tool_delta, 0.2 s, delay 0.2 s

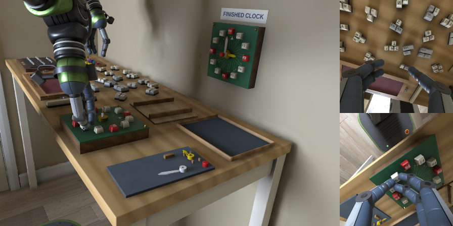R -176 251 561, 11 97 22, -13 -21 97, 0, tips 0 -11 145, 12 13 147, -12 0 143. L -268 174 1045, 1 100 0, 77 -1 -64, 50, tips 0 34 145, 12 -34 146, -12 -33 147. Base. Camera 1129, 2 37 93, 100 -6 0

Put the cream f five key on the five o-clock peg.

R501498512500500500499t500509496i500485494m500500500 L501500500500500500499t500500500m500500500 B500500500
